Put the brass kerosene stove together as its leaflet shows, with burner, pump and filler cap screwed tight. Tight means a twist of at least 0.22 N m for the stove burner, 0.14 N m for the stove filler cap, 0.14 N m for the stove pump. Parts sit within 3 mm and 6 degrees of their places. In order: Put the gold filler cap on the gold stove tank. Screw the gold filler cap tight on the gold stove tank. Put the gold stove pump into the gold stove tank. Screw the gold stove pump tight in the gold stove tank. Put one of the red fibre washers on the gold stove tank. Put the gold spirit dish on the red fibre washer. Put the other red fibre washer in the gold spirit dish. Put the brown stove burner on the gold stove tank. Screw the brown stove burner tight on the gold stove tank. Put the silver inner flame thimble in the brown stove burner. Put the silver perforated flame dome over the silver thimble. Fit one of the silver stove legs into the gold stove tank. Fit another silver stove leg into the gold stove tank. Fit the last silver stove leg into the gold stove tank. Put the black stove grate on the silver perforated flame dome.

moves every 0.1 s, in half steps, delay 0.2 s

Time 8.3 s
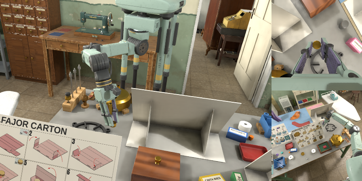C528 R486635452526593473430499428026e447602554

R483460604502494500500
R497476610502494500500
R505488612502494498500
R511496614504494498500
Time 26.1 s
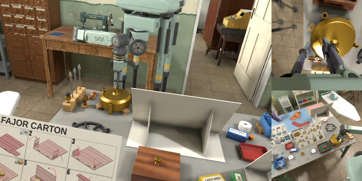C528 R489642538500600500514500401035e425595602

R500500500500382500500e500500500
R500500500500382500500e500490504
R500500500500380500500e500500500
R500500500500384500500e500504498
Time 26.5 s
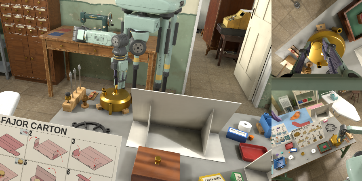C528 R489642538500600500583500444035e425595601

R500500500500382500500e500500500
R500500500500384500500e500506496
R500500500500390500482
R500500500500430500500
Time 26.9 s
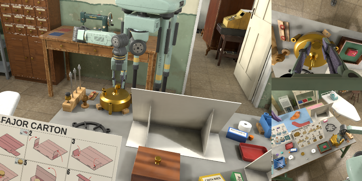C528 R489642538500600500597500522035e425595601

R500500500500480500500
R500500500500544500500
R500500500500590500500
R500500500500614500500
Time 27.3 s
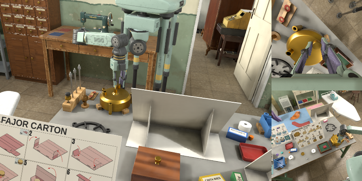C528 R489642538500600500591499541026e425597601

R500500500500616500500
R500500500500614500500e512446514
R500500500500616500500
R500500500500618500500
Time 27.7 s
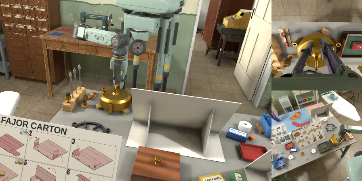C528 R489642538500600500588500453026e426588604

R500500500500618500500
R500500500500616500500e508480502
R500500500500616500500e506488500
R500500500500614500500e500504496
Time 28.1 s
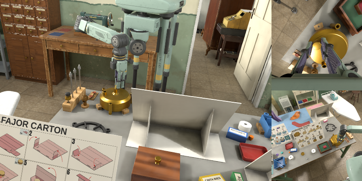C528 R489642538500600500534500406026e429579606

R500500500500616500500e502494500
R500500500500618500500e498506498
R500500500500616500500e502494500
R500500500500614500500e498504500
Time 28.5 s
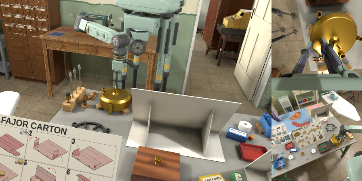C528 R489642538500600500454500411026e429579606

R500500500500616500500e502494500
R498500500500618500500e498506498
R500500500500616500500e502494502
R500500500500616500500e498506498
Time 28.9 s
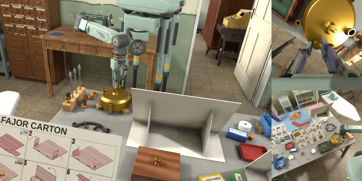C528 R489642538500600500404500473026e429579606

R500500500500616500500e502492502
R500500500500618498500e498506500
R500500500500616500500e500496502
R500500500500618500500e496508500
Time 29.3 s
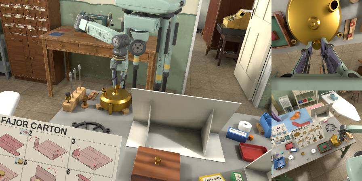C528 R489642538500600500415500552026e429578606

R500500500500618500500e500494504
R500500500500616500500e498504500
R500500500500616500500e502492502
R500500500500618500500
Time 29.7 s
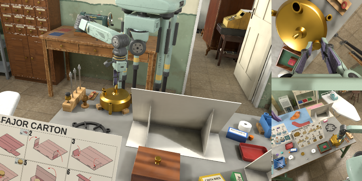C528 R489643538500600500481500598026e429578606

R500500500500608500500
R500500500500570500500
hold
hold
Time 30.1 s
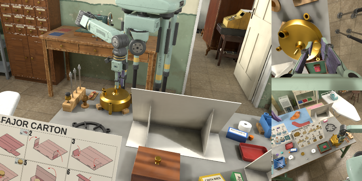C528 R489643538500600500549500587026e432572607

hold
R500500500500502500510
R500500500500496500509
R500500500500458500500e488526496
R500500500500416500500
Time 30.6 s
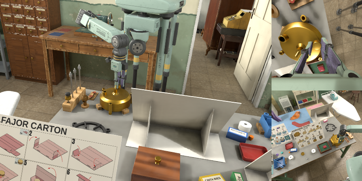C528 R489643538500600501551500586028e432571607

R500500500500392500500
R500500500500388500500
R500500500500386500500e484554486
R500502500500388500500
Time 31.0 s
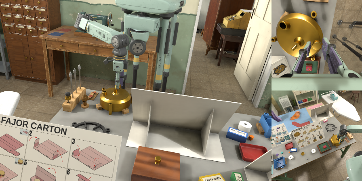C528 R489642538500600500495500600035e428581605

R500502500500386500500
R500500500500386500500
R500500500500386500500
R500500500500386500500
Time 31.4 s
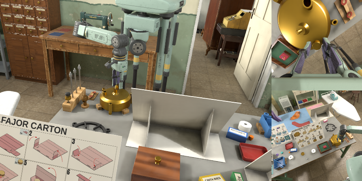C528 R489643538500600500425500566035e426591603

R500500500500386500500e498514496
R500500500500386500500
R500500500500386500500e502488502
R502500500500384500500
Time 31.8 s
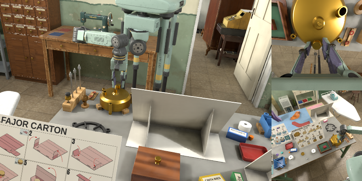C528 R489643538500600500400500491035e425596601

R500500500500386500500e500502498
R500500500500384500500e500496502
R498500500500386500500
R500500502500386500500e500494504
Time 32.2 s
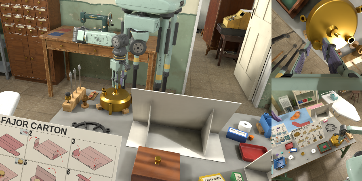C528 R489643538500600500438500421035e425595601

R500500500500388500500e500500500
R500500500500388500500e500490504
R500500500500386500500e500496502
R500500500500388500500
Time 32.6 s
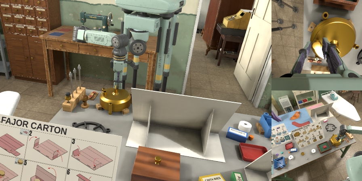C528 R489642538500600500515500401035e425595601

R500500500500384500500e500500500
R500500500500388500500
R500500500500386500500e500494502
R502500500500394500481e500494502
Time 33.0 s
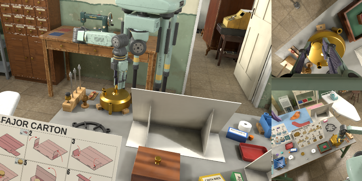C528 R489643538500600500582500442035e425595601

R500500500500434500500
R500500500500482500500
R498500500500542500500
R500500500500586500500
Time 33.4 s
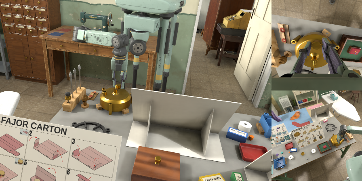C528 R489642538500600500600500498029e425595601

R500500500500606500500e508452514
R500500500500610500500
R500500500500612500500
R500500500500612500500
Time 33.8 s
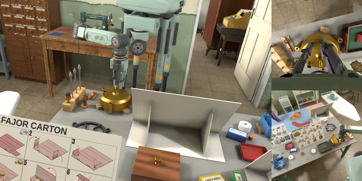C528 R489643538500600500582500443026e427587604

R500500500500610500500
R500500500500610500500e506480506
R500500500500612500500e504488504
R500500500500610500500e498506500
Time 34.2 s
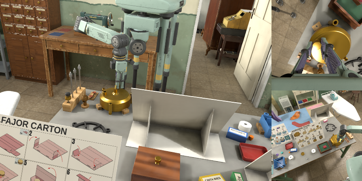C528 R489643538500600500517500402026e429579606

R500500500500612500500e502496500
R500500500500612500500e500500500
R500500500500610500500e502494502
R500500500500610500500e500504498
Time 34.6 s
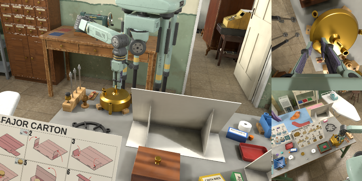C528 R489643538500600500443500418026e429578606

R500500500500610500500e500500500
R500500500500610500500e498504500
R500500500500612500500e500500500
R500500500500610500500e498506498
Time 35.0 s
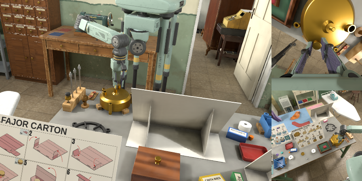C528 R489643538500600500402500482026e429579606

R500500500500610500500e500500498
R500500500500610500500e502492502
R500500500500610500500e502498498
R500500500500612500500e502496500
